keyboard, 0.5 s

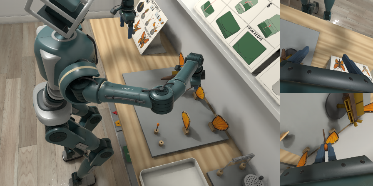R 372 821 844, 32 93 19, 9 -23 97, 11. L -6 723 1147, 0 100 0, -38 0 92, 110. Base. Camera 1003, 7 73 68, 99 -10 0

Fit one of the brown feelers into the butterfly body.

R> d49 r35 w104 i8 q10 j2 x10
